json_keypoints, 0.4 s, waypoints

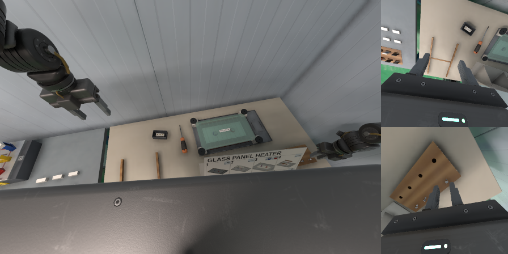R 275 -702 919, 0 0 -100, -36 -93 0, 25. L 389 303 1249, 0 0 -100, 16 -99 0, 70. Base. Camera 116 -5 1601, 49 -3 -87, -6 -100 0
{"right": {"points": [275.1, -702.1, 1038.8, 283.2, -681.1, 918.8, 266.9, -723.1, 918.8]}, "left": {"points": [389.1, 302.8, 1368.6, 395.9, 258.5, 1248.6, 381.7, 347.4, 1248.7]}, "base": [0.0, 0.0, 0.000]}

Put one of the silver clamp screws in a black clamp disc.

{"right": {"points": [272.3, -706.9, 1005.6, 280.4, -686.2, 885.5, 264.1, -728.3, 885.7]}, "left": {"points": [389.6, 302.9, 1368.4, 396.3, 258.6, 1248.4, 382.1, 347.5, 1248.5]}}
